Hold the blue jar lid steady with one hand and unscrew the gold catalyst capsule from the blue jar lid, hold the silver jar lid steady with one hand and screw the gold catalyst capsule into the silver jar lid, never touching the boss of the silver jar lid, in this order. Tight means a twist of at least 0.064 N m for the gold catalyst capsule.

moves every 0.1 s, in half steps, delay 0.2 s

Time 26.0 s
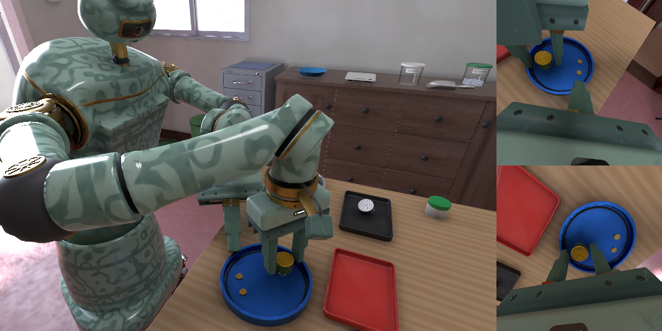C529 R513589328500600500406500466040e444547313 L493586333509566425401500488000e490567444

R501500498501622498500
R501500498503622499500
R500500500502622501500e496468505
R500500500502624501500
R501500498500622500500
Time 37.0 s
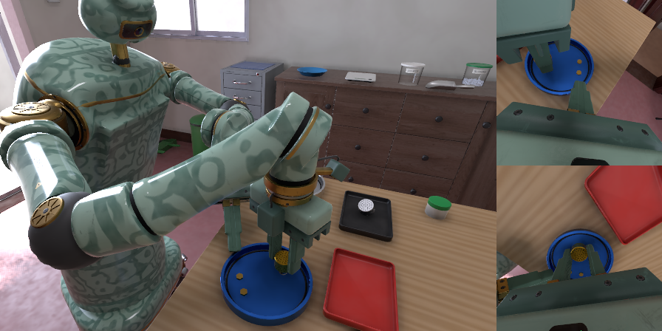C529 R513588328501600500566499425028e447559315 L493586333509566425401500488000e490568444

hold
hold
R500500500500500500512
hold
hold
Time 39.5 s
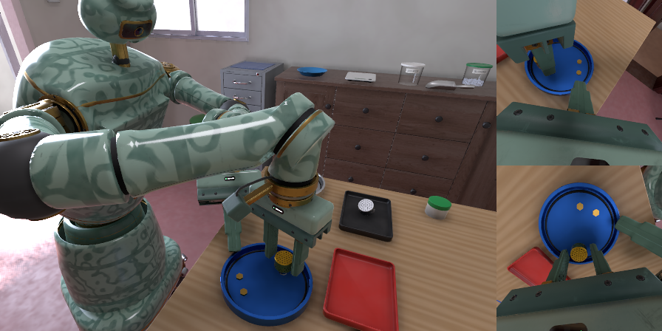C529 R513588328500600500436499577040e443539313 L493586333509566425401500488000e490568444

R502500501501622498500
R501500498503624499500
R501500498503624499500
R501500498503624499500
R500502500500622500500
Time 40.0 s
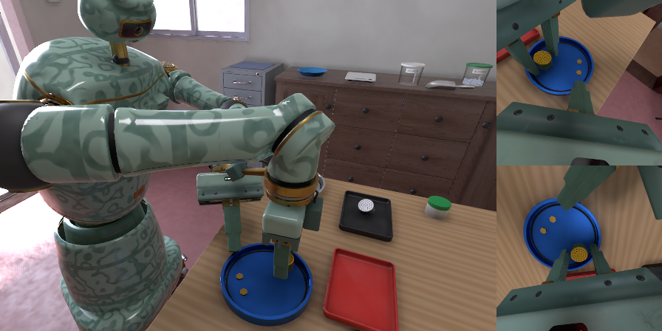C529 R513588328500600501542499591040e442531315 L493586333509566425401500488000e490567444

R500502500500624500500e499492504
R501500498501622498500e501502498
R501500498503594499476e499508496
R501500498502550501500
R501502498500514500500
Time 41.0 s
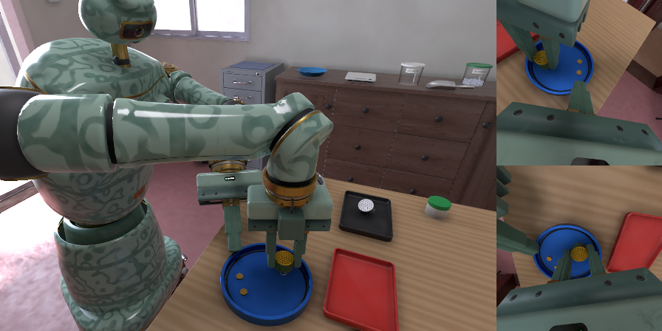C529 R513588328501600500600499506028e441528316 L493586333509566425401500488000e490568444

R500502500499378502500
R500502500499376502500
R500502500499376502500
R500502500497376501500
R500502500497378501500
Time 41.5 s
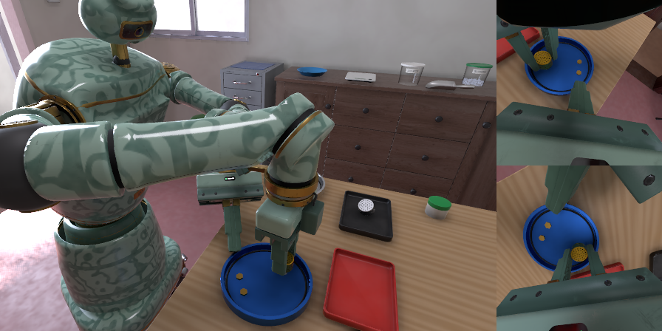C529 R513588328500600501539499592028e442536314 L493586333509566425401500488000e490568444

R500502500497376501500
R500502500497378501500
R500502500497378501500
R501502498497378501500
R501502498499378502500
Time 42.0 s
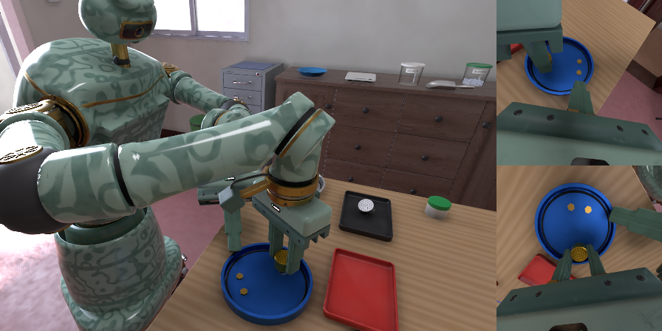C529 R513588328500600501434499575028e443543313 L493586333509566425401500488000e490568444

R500502500498376499500
R500502500498376499500
R500502500498376499500
R500504500500378500500
R500502500500378500500
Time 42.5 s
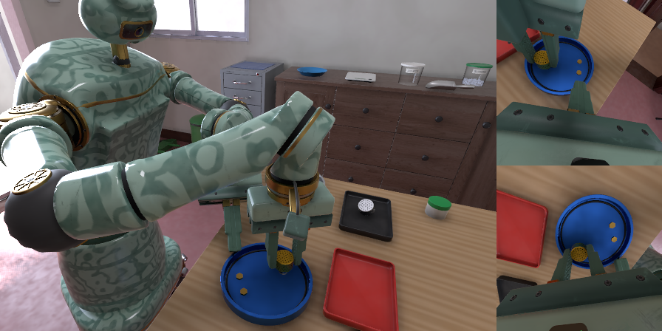C529 R513588328499600499404499473028e445550313 L493586333509566425401500488000e490568444

R500502500500376500500e503518503
R500502500500378500500
R500502500500378500500e500506500
R500502500500378500500e499498497
R500502500500378500500e496500499
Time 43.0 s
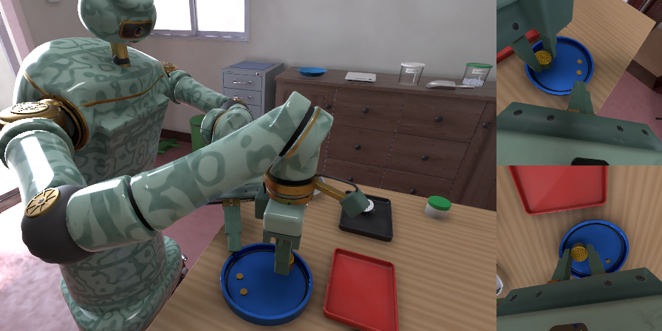C529 R513588328500600499483499401028e446556315 L493586333509566425401500488000e490567444

R500502500499376502500
R500502500500376500500
R500502500500402500500
R500502500500452500500
hold
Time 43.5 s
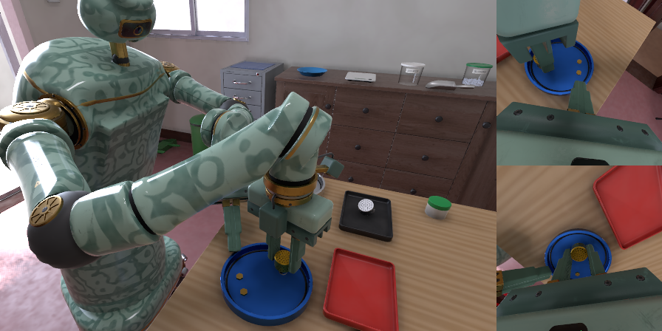C529 R513588328501600500574499433028e447559315 L493586333509566425401500488000e490567444

hold
R500502500500502500512
hold
R500502500500500500500
hold
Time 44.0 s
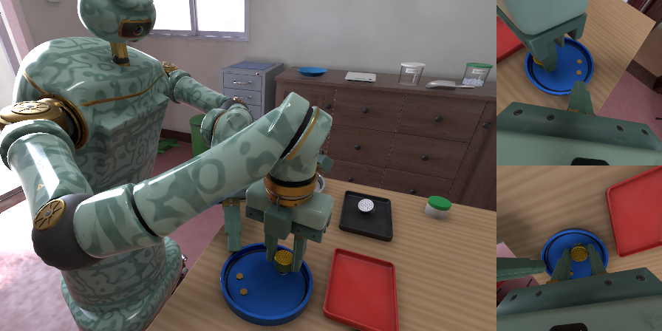C529 R513588328501600500587499450040e447560316 L493586333509566425401500488000e490567444

R501500498500508500500
R501500498500550500500
R501500498500596500500
R501500498500620500500
R501500498501624498500
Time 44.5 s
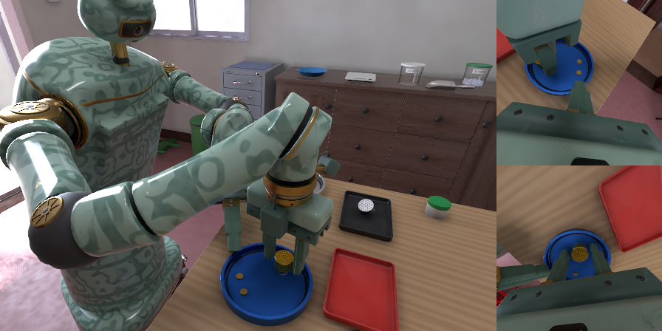C529 R513588328501600500579499439040e447559315 L493586333509566425401500488000e490567444

R500500500501624498500
R500500500503624499500
R501500498503622499500
R501500498501622498500
R500500500500624500500
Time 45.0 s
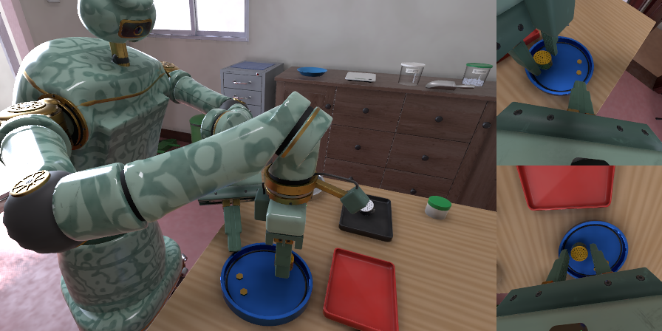C529 R513588328500600499469499405040e445551313 L493586333509566425401500488000e490567444

R502500501502622501500
R502500501503622499500
R501502498501622498500
R501502498500622500500
R501500498502622501500
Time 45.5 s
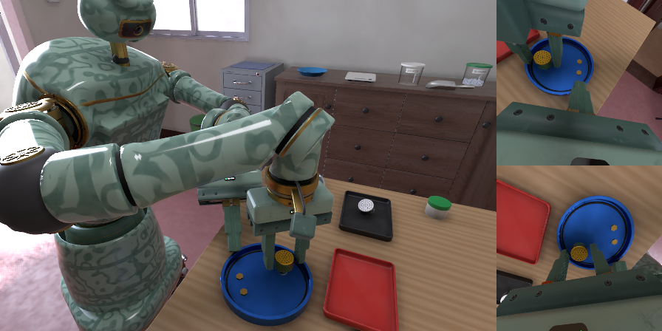C529 R513588328500600500401500486040e444544313 L493586333509566425401500488000e490567444

R500500500503622499500
R500500500501622498500
R502500501500622500500e497466508
R502500501502622501500
R501500498503622499500
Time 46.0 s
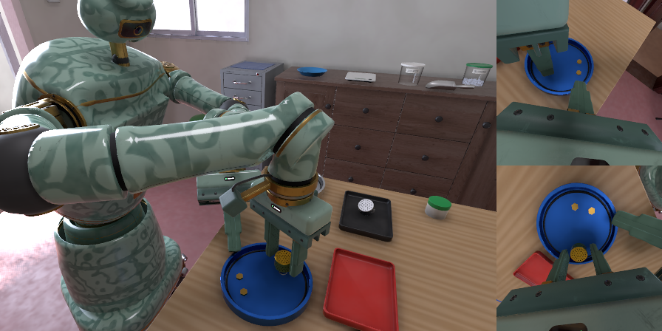C529 R513588328500600500436500577040e442537314 L493586333509566425401500488000e490567444

R501500498503622499500
R500500500501624498500
R500500500500624500500
R500500500502622501500e500484506
R503502499503620499500e497496501
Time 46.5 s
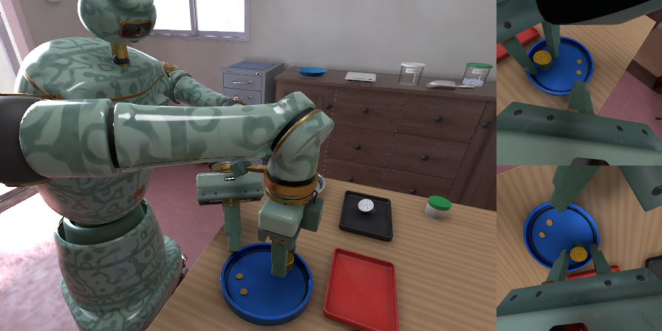C529 R513588328500600500541499591040e442530316 L493586333509566425401500488000e490567444

R503502499501622498500e501504498
R501500498501614498476
R501502498500574500500
hold
R500500500500504500500
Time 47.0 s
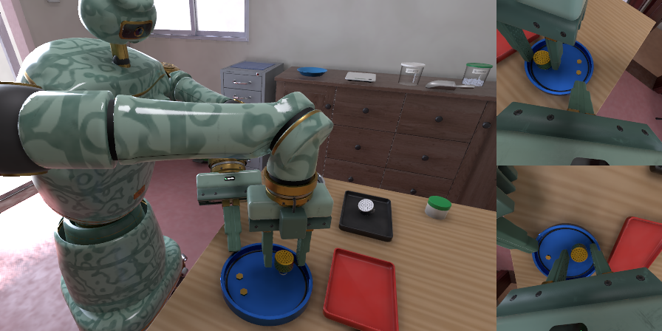C529 R513588328501600500600499497029e442528316 L493586333509566425401500488000e490568444

R500500500500492500500
R500500500500450500500
R500500500499404502500
R500500500499382502500
R500500500499378502500
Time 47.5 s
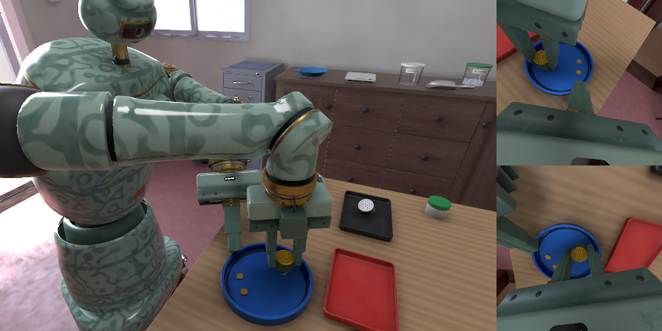C529 R513588328501600500599499516028e441528316 L493586333509566425401500488000e490568444

R500500500499378502500
R500500500499374502500
R500500500497376501500
R501500498497378501500
R501502498497378503500
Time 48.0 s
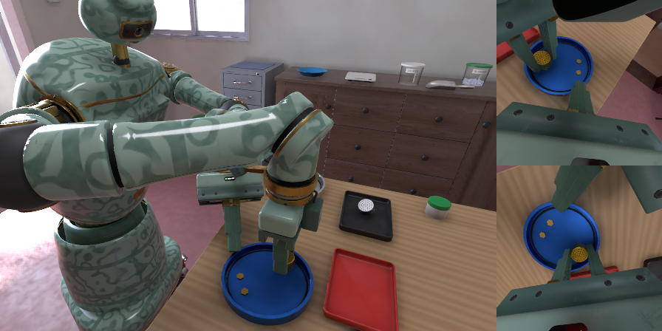C529 R513588328501600501529499596028e442536314 L493586333509566425401500488000e490568444

R501502498497376501500
R500502500497378501500
R500502500497376501500
R500502500499376502500
R500502500499376502500
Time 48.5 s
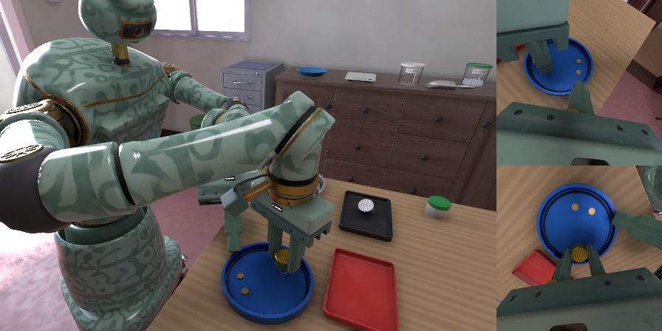C529 R513588328499600500427499568028e443543313 L493586333509566425401500488000e490568444

R500502500498376499500
R500502500500376500500
R500502500500376500500
R499502502500378500500
R497502501500378500500
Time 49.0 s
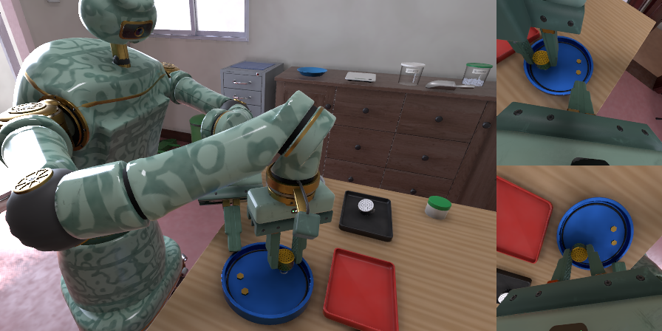C529 R513588328499600500407499462028e445550314 L493586333509566425401500488000e490568444

R497502501500376500500e503522503
R498502499500376500500e502510501
R498500499500378500500e500504500
R498502499501376503500e498504499
R499502502501376503500
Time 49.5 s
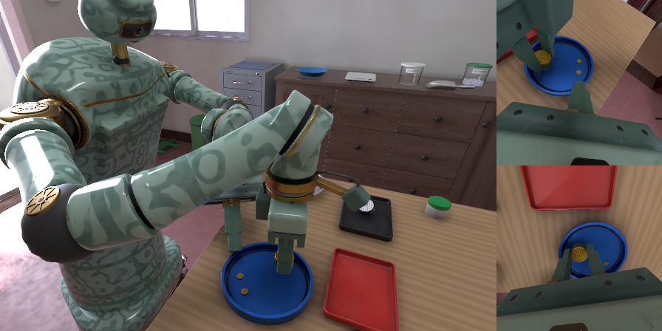C529 R513587328500600499482499402028e446556315 L493586333509566425401500488000e490567444

R499500502499376502500
R499500502500384500500
R499500502502426501500
R499500502501472503500
hold
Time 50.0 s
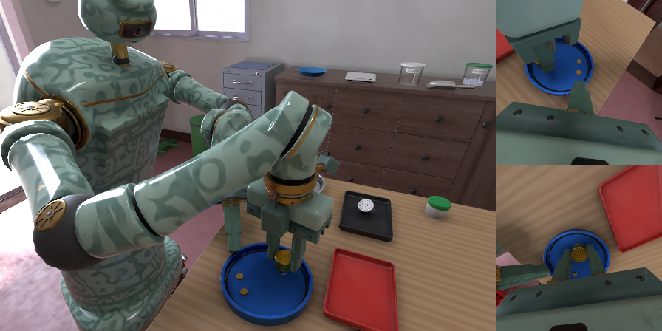C529 R513588328501600499584499446028e447561316 L493586333509566425401500488000e490567444

hold
R500500500500500500512
hold
hold
R500502500
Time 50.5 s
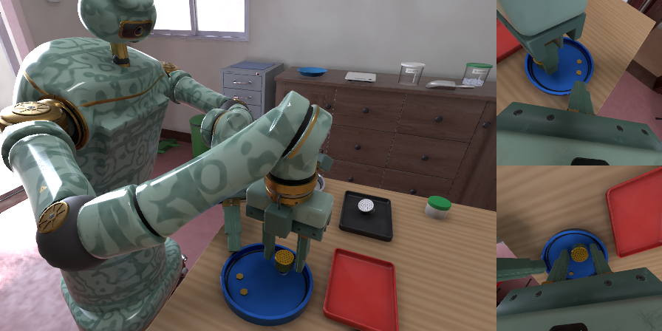C529 R513588328501600499587499451040e448561316 L493586333509566425401500488000e490567444

R500502500502510501500
R500502500502550501500
R501500498500596500500
R501500498500618500500
R501500498501622498500
R501500498501624498500
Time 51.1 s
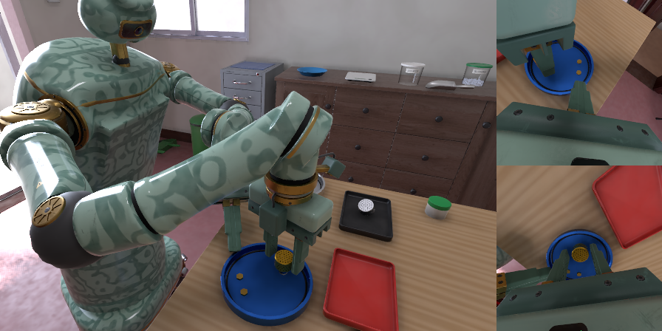C529 R513588328500600499565499424040e447558315 L493586333509566425401500488000e490567444

R501500498501624498500
R501500498503622499500
R501500498503622499500
R500500500500622500500
R500500500500622500500
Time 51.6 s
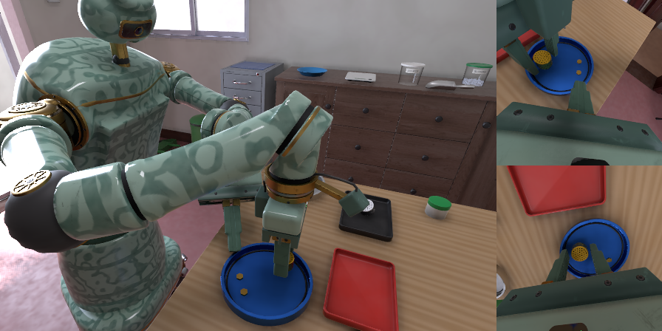C529 R513588328500600499469499405040e445550313 L493586333509566425401500488000e490567444

R500500500501622498500
R501502498503624499500
R501502498503624499500
R501500498502622501500
R500500500500624500500
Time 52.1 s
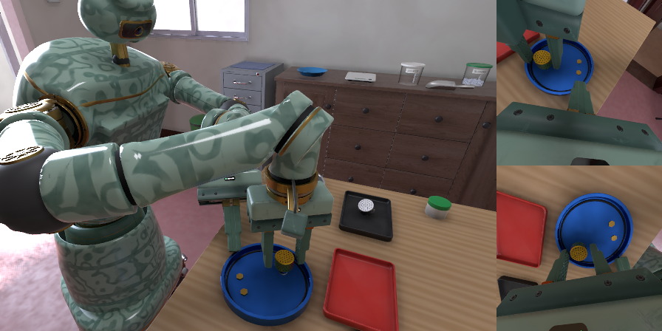C529 R513588328500600500400500498040e443543313 L493586333509566425401500488000e490567444

R500500500500622500500
R500500500503622499500
R503500499503624499500
R503502499502622501500e497466509
R501502498500622500500
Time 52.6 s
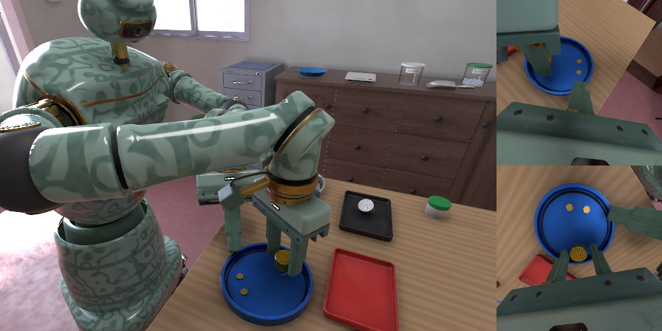C529 R513588328500600500455499589040e442537314 L493586333509566425401500488000e490567444

R500500500501622498500
R500500500501624498500
R501500498503622499500
R501500498502620501500e497492503
R501502498502622501500e498502499
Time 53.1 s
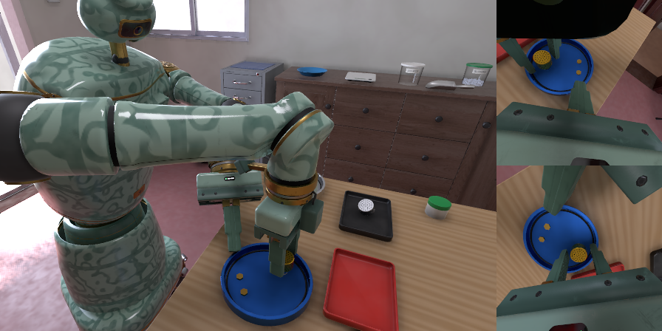C529 R513588328501600500561499579040e442529316 L493586333509566425401500488000e490567444

R501502498501612498476e499508496
R501500498501574498500
hold
hold
R500502500500492500500
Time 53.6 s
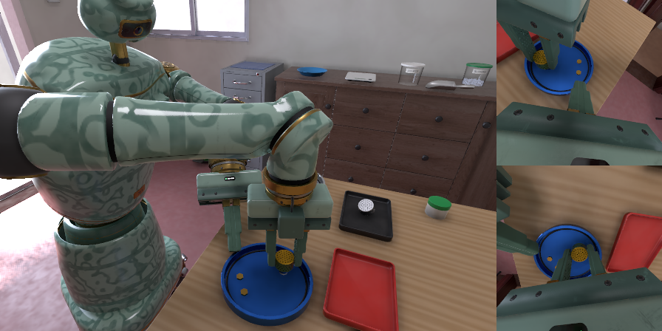C529 R513588328501600500600499498029e441528316 L493586333509566425401500488000e490567444

R500502500499450502500
R500502500499404502500
R500502500499382502500
R500502500499376502500
R500502500499378502500
